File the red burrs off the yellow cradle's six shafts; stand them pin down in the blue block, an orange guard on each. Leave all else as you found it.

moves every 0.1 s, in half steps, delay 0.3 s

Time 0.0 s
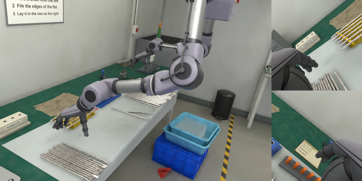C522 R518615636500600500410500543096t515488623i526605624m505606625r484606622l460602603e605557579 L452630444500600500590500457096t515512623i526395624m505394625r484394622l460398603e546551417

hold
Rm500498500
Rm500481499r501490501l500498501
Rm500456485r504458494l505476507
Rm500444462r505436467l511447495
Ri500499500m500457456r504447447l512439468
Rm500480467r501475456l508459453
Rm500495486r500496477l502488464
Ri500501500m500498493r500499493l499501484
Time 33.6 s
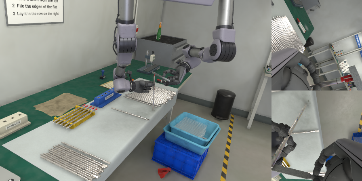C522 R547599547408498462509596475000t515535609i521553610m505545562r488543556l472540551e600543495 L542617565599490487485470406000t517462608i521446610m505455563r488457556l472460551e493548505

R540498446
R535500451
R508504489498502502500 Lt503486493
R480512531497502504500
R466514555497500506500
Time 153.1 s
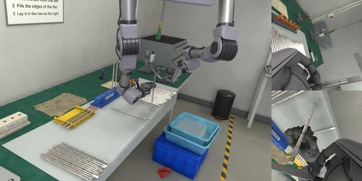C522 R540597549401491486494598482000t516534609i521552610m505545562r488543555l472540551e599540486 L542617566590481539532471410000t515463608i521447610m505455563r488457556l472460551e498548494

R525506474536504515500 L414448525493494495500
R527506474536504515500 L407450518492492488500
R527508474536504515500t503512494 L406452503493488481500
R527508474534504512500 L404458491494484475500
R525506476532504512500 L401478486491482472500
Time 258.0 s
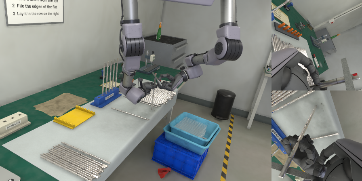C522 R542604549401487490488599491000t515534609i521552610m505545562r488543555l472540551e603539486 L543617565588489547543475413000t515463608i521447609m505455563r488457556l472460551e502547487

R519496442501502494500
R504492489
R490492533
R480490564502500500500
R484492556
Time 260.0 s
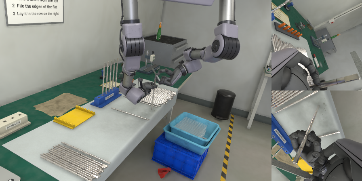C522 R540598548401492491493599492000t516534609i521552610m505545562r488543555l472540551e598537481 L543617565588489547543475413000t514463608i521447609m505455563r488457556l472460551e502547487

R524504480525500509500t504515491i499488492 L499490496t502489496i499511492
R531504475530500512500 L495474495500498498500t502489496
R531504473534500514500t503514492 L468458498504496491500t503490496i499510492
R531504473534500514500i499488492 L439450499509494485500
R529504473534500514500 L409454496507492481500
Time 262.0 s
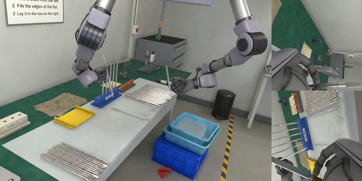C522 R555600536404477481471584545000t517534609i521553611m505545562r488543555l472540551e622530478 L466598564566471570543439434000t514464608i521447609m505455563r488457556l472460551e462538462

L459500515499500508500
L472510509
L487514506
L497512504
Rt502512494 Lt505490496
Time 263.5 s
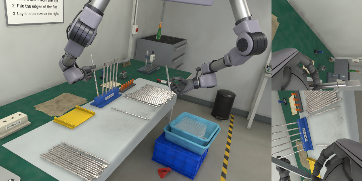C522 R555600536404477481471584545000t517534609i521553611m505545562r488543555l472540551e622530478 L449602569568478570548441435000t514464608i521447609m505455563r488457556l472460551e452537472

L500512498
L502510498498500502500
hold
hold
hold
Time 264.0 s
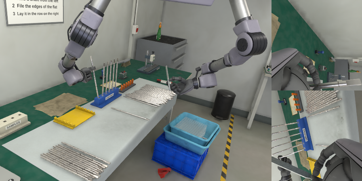C522 R555600536404477481471584545000t517534609i521553611m505545562r488543555l472540551e622530478 L448604570568477570548442434000t515464609i521447609m505455563r488457556l472460551e452538475

hold
L503494496
L503484496
L501478496
L500478500
L500486502
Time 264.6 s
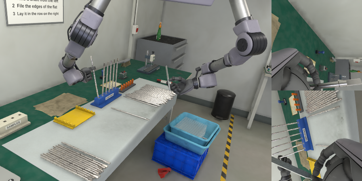C522 R555600536404477481471584545000t517534609i521553611m505545562r488543555l472540551e622530478 L448604570568479570548441435000t515464609i521447609m505455563r488457556l472460551e452538474

Rt501512495i499488491 L500494500
L500498500
hold
hold
L504500503498498502500
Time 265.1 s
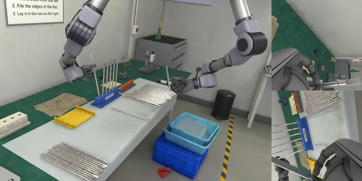C522 R555600536404477481471584545000t517534609i521553611m505545562r488543555l472540551e622530478 L449600569568479570548441435000t515464609i521447609m505455563r488457556l472460551e451536470

L508502503497498506500
L508506503497498508500
L506506503497498506500
hold
hold
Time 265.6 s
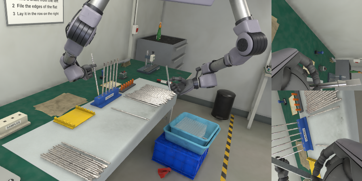C522 R555600536404477481471584545000t516534609i521553611m505545562r488543555l472540551e622530478 L449600570568480571550441436000t515464609i521447609m505455563r488457556l472460551e451536469

hold
L502506502
L503510507
L503510507
L501508504
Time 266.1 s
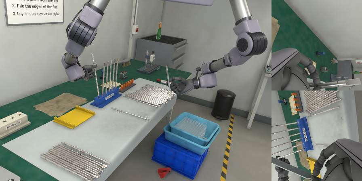C522 R555600536404477481471584545000t516534609i521553611m505545562r488543555l472540551e622530478 L450601570568483572552442437000t515464609i521447609m505455563r488457556l472460551e452537469

L500508500
L500508500
L500508500
L500508500
L502504500
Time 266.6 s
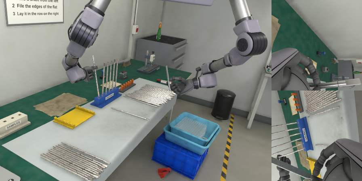C522 R555600536404477481471584545000t516534609i521553611m505545562r488543555l472540551e622530478 L451603571568483572552442437000t515464609i521447609m505455563r488457556l472460551e453538471

hold
L500500500
hold
Rt500511495i499487490 L500500500
L504502499
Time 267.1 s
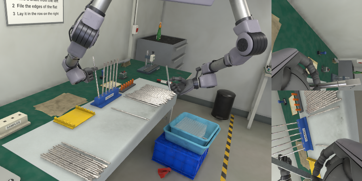C522 R555600536404477481471584545000t516534609i521553611m505545562r488543555l472540551e622530478 L451605571568483572552442437000t515464609i521447609m505455563r488457556l472460551e454539473

L511504498
L513506496500500502500
L513506496501500504500
L515506495503500507500
L520508491503500507500
L526512489504500509500
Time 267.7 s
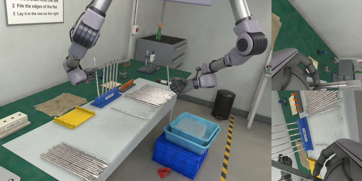C522 R555600536404477481471584545000t514533610i521552610m505545562r488543555l472540551e622530478 L453606571568484572552442437000t515464609i521447609m505455563r488457556l472460551e455539472

L529516487504500511500
Rt503512494i499489492 L524526488502500511500
L516532491503500509500
L507526497
L502518500
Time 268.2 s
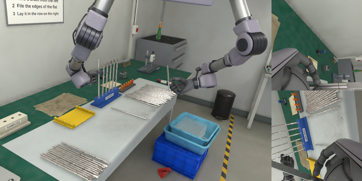C522 R555600536404477481471584545000t514533610i521552610m505545562r488543555l472540551e622530478 L459609568569487571557449436000t515464609i521447609m505455563r488457556l472460551e459541472

L500510500
hold
L500502498
hold
hold
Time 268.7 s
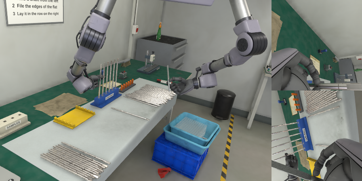C522 R555600536404477481471584545000t514533610i521552610m505545562r488543555l472540551e622530478 L460614567569488571558451435000t515464609i521447609m505455563r488457556l472460551e460542477

hold
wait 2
R500500500499500492500t504512494 L500502498500500498500t504491496i499508495
R502498500497500485500 L500504498503498496500t502496499i500503498
R506494503496502477500 L500504498503496496500t500501500i500499500
R510492510497504469500 L501504496503496496500
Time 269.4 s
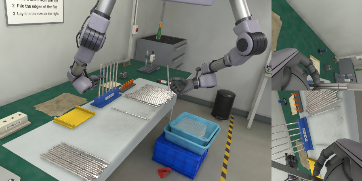C522 R555600536404477481471584545000t514533610i521552610m505545562r488543555l472540551e622530478 L460614567569488571558451435000t515464609i521447609m505455563r488457556l472460551e460542477

R515488519498506465500 L490504488500500498500
R519482528500508467500 L477502482498502502500t500501500i500499500
R524478537502508468500 L458490484499506506500t500502500i500498500
R529478540502508466500 L446476494501510508500t501506500i501492500m500501502r500501502l500501502
R535480545504508466500 L446452527503516515500i501492500m500501506r500501505l500501504
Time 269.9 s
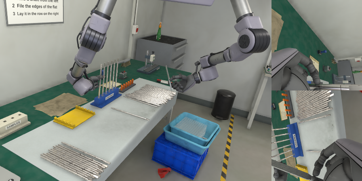C522 R557599538401498484491590543000t514533610i521552610m505545562r488543555l472540551e619526471 L460614566568485572558451435000t514466609i522446609m505455563r488457556l472460551e460543478

R536480547504508466500 L457430555507524519500t501503499m500502507r500501505l500501504
R540482548502508466500 L486424575511528518500m500501507r500501505l500501505
R540486548502506466500 L509426583516528515500m500500506r500501505l500501504
R544488547502506466500 L534434583520528512500r500501505l500501504
R545490545502506466500t504513493 L548442582523528510500
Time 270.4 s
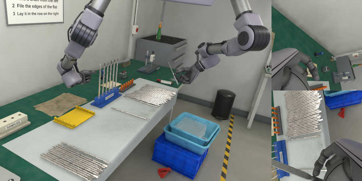C522 R565595548404528491521587545000t514533610i521552610m505545562r488543555l472540551e616523467 L448606569577491563555458428009t515471609i522438609m505457568r488458560l473461554e451538477

R547492543501508464500 L559446580525528509500
R545494543500508465500 L561448578525526509500m500500501
R545494541498508465500 L566450575525524509500
R547492541498508465500 L570452574525524507500
R548492539498508465500 L573454568527524507500
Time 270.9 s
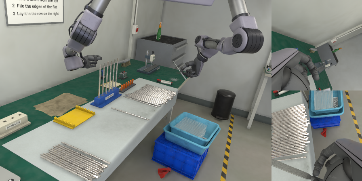C522 R577593560417556497549575544000t515533610i521552610m505545562r488543555l472540551e612527470 L457589589591491540538478410009t515471608i522437609m505457574r489460566l473462559e450540489

R548492539498510465500 L577452567527522507500
R546492539500510467500 L578452563527520509500
R544490536500510467500 L578452561527518509500
R542488538498510465500 L580452561529516509500
R538486537498508465500 L581454557529514509500
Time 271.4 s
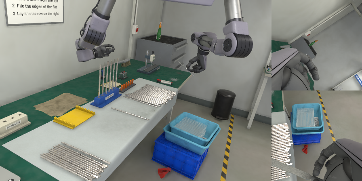C522 R590591571438578502573557539000t515533610i521552610m505545562r488543555l472540551e607534478 L476576607598491518518502402009t515471608i522437609m505457574r489460566l473462559e458543509

R534486537498508467500 L582452553531512510500
R532484538500506467500 L584452552531508510500
R526484535499506469500 L586452552532504512500
R519486530499504473500 L584452550532502512500
R513488521500504480500 L583452548533500510500
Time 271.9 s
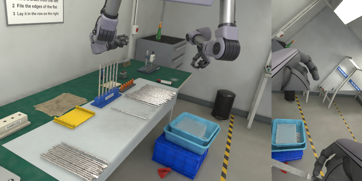C522 R602589581464593505589533531000t515533610i521552610m505545562r488543555l472540551e601540488 L497564621600497502503529404009t515471608i522437609m505457574r489460566l473462559e468541527

R508492514500502488500 L576456542529496509500
L563466534525496509500
R502500502 L552470528521496508500
L531480518513496504500
L519488509508498501500
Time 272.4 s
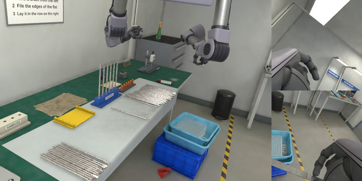C522 R608585588484599506595514528000t515533610i521552610m505545562r488543555l472540551e595544496 L519552634600506501498555416009t515471608i522437609m505457574r489460566l473462559e481537540

L509496504504498501500
hold
hold
hold
hold
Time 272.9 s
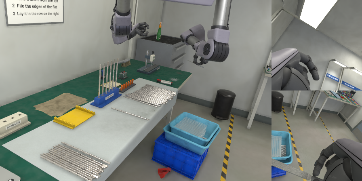C522 R608585588485599506595513528000t515533610i521552610m505545562r488543555l472540551e595544496 L527548639599509505498564423009t515471608i522437609m505457574r489460566l473462559e485535544

B498500504
Rt505513493i499489493 B496500512
B493499521
B490498530
L500500500 B487498538
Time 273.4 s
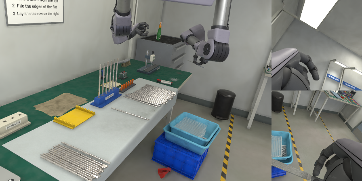C522 R607585588484599506595513529000t515533610i521552610m505545562r488543555l472540551e595544496 L526548638599509506499564423009t515471608i522437609m505457574r489460566l473462559e486535543

R500500498 B485498546
B483497553
B481496559
B478496566
B476495572
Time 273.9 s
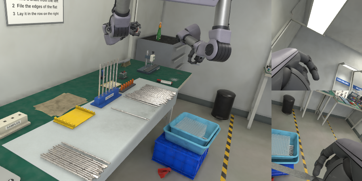C522 R598585590484599504590513541000t516533610i521552610m505545562r488543555l472540551e597544497 L511548629598509519509564424009t515471608i522437609m505457574r489460566l473462559e483535531

B475495575
B474495580
B473495584
B472494586
B472494586
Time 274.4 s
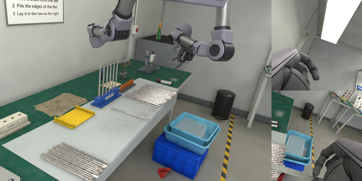C522 R580585590484599500577513562000t516533610i521553611m505545562r488543555l472540551e602544500 L486548607590509542527564428009t515471608i522437609m505457574r489460566l473462559e483535506

B472494586
B472494586
B473494583
B473494582
B474495578
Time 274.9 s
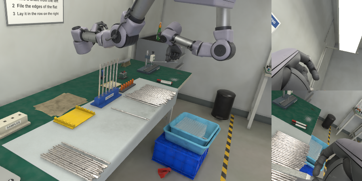C522 R558585584485599495555513583000t516533610i521553611m505545562r488543555l472540551e607544506 L464548571573509568548564440009t515471608i522437609m505457574r489460566l473462559e492535474

B475495575
B477496570
B479496563
B482497557
B484497550
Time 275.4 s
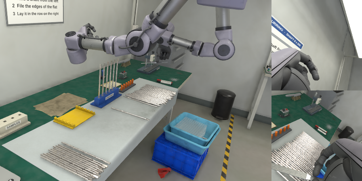C522 R541585573487599490529513595000t516533610i521553611m505545562r488543555l472540551e610544512 L454548534550509586563564456009t515471608i522437609m505457574r489460566l473462559e509535449

B487498541
B489498533
B491499525
B494499517
B497500508
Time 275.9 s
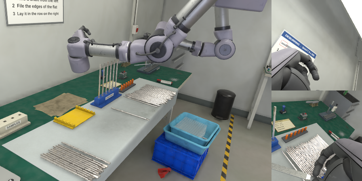C522 R532585564489599488511513599000t516533610i521553611m505545562r488543555l472540551e611544516 L454548509534509594570564468009t515471608i522437609m505457574r489460566l473462559e524535435

hold
hold
hold
hold
R500504500 L500504500
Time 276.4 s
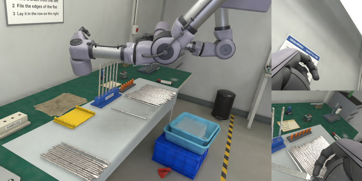C522 R530585561489599488507513599000t516533610i521553611m505545562r488543555l472540551e611544517 L454548503530509595571564471009t515471608i522437609m505457574r489460566l473462559e529535431

R500510500t502513493i499488492e500512500 L500512500e500512500
R500520500e500522500 L500520500e502524500
R500530500e500532500 L500530500e502534500
R500538500e500538500 L500538500e500538500
R500546500e500542500 L500548500e498542500
R500554500e502544500 L500554500e494540499
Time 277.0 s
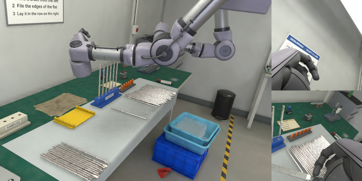C522 R530588561489599488507513599000t516533610i521553611m505545562r488543555l472540551e611546517 L454550504530509595571564471009t515471608i522437609m505457574r489460566l473462559e529537431

R500552500e502542500 L500552500e494540499
R500546500e500542500 L500544500e498542500
R500542500e500544500 L500542500e500544500
R500542500e500542500 L500542500e500544500
R500540500e500542500 L500542500e500544500
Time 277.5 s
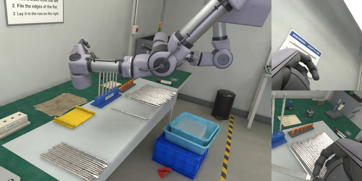C522 R530600561489599488507513599000t516533610i521553611m505545562r488543555l472540551e611557517 L454562504530509595571564471009t515471608i522437609m505457574r489460566l473462559e528547431

R500540500e500542500 L500542500e500542500
R500540500e500544500 L500542500e500544500
R500544500e500544500 L500544500e500544500
R500542500e500544500 L500542500e500544500
R500544500e500544500 L500544500e500544500
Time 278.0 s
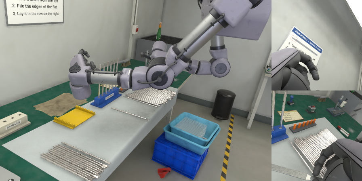C522 R530611561489599488507513599000t516533610i521553611m505545562r488543555l472540551e611568517 L454573504530509595571564471009t515471608i522437609m505457574r489460566l473462559e528558431

R500542500e500544500 L500542500e500544500
R500544500e500544500 L500544500e500542500
R500544500e500544500 L500544500e498542500
R500542500e500544500 L500542500e500544500
R500540500e500544500 L500542500e500544500
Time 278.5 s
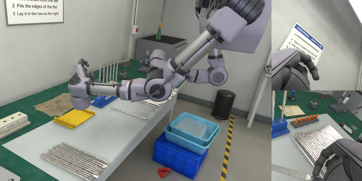C522 R530622561489599488507513599000t516533610i521553611m505545562r488543555l472540551e611579517 L454585504530509595571564471009t515471608i522437609m505457574r489460566l473462559e528570431

R500540500e500542500 L500542500e500544500
R500544500e500542500 L500544500e500542500
R500544500e500544500 L500542500e500544500
R500544500e500544500 L500542500e500544500
R500540500e500542500 L500542500e500542500
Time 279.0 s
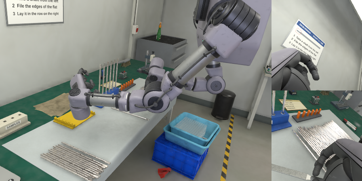C522 R530633561489599488507513599000t516533610i521553611m505545562r488543555l472540551e611590517 L454596504530509595571564471009t515471608i522437609m505457574r489460566l473462559e528581431

R500542500e500542500 L500542500e500542500
R500540500e500544500 L500540500e500544500
R500534500e498544500 L500534500e504546501
R500526500e498540500 L500526500e506542501
R500516500e498524500 L500516500e504526501
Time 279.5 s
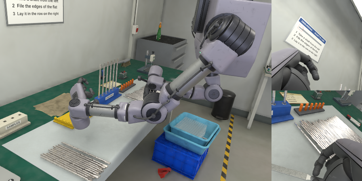C522 R530645561489599488507513599000t516533610i521553611m505545562r488543555l472540551e611602517 L454607504530509595571564471009t515471608i522437609m505457574r489460566l473462559e528592431

hold
hold
R500502500
R500514498500502502500
R501526496500506502500 L500500500
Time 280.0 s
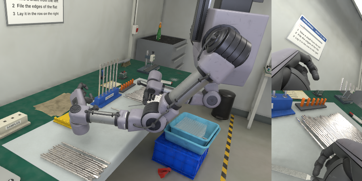C522 R530650561489599488507513599000t516533610i521553611m505545562r488543555l472540551e611609517 L454613503530509595571564471009t515471608i522437609m505457574r489460566l473462559e529600431

R503540494497508504500
R501546492497508506500
R503542494499506504500
R501532496500504502500
R500522500
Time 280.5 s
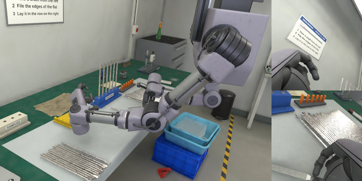C522 R530656560486598487511515598000t516533610i521553611m505545562r488543555l472540551e612609517 L454613503530509595571564471009t515471608i522437609m505457574r489460566l473462559e529600431

R500516502
hold
hold
hold
Rt501511495i499492495
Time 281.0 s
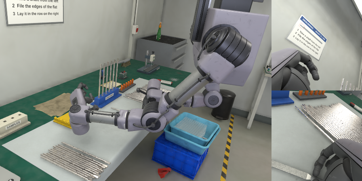C522 R530662560484598487513515598001t516533610i521552610m505545562r488543555l472540551e612609517 L454613504530509595571564471009t515471608i522437609m505457574r489460566l473462559e529600431

Rt501504499i500497499
Rt500499500i500501500
hold
Rt500498500i500502500
Rt500498500
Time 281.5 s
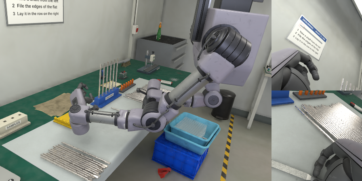C522 R530663560484598487513515598001t515532610i521551609m505545562r488543555l472540551e613609517 L454613504530509595571564471009t515471608i522437609m505457574r489460566l473462559e529600431

Rt500496500i500504500
Rt500494500i501511501m500499503r500499503l500499502
Ri501515501m500499506r500498506l500499504
Rt500499499i501515501m500501507r500497507l500499504
R500502500t500502499i501513501m500500506r500498506l500499505
